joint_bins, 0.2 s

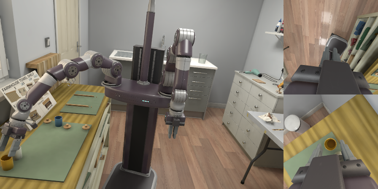R joints 28 65 25 40 20 23 -35, 642 -460 96, 48 -10 -87, -18 -98 1, 60. L joints 15 20 20 127 -1 13 1, 329 260 175, 0 0 -100, 26 -97 0, 13. Torso joints 761. Base. Camera 1254 266 739, -91 -19 -37, -24 97 10

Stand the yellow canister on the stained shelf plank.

131 138 120 119 129 135 126 163 128 128 128 128 128 128 128 36 128 128 128 128
